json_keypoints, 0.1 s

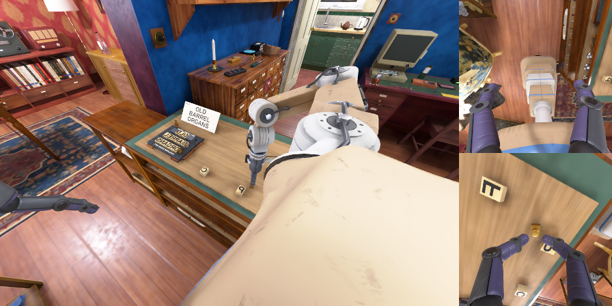R 178 -446 74, 1 0 -100, -37 93 0, 22, tips 0 -19 146, 0 19 147. L 345 30 339, 0 0 -100, 0 -100 0, 126, tips 0 75 146, 0 -74 147. Base. Head -58 45. Camera 60 -72 610, 37 -60 -71, -85 -53 0
{"right": {"points": [176.8, -445.7, 194.1, 185.4, -465.4, 74.2, 169.8, -426.4, 74.0], "thumb": [0.0, -19.5, 145.8], "index": [0.0, 19.1, 146.6]}, "left": {"points": [345.6, 30.0, 458.8, 345.4, -42.8, 338.6, 345.4, 103.3, 339.0], "thumb": [0.0, 74.6, 146.0], "index": [0.0, -74.1, 146.5]}, "base": [0.0, 0.0, 0.000], "head": [-1.013, 0.787]}

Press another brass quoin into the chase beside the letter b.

{"right": {"points": [176.2, -446.1, 177.3, 184.9, -465.4, 57.3, 169.6, -427.1, 57.2], "thumb": [0.0, -19.3, 145.6], "index": [0.0, 18.6, 146.4]}, "left": {"points": [345.9, 29.8, 458.6, 345.7, -42.9, 338.4, 345.8, 103.1, 338.8]}, "base": [-0.1, 0.0, 0.000]}
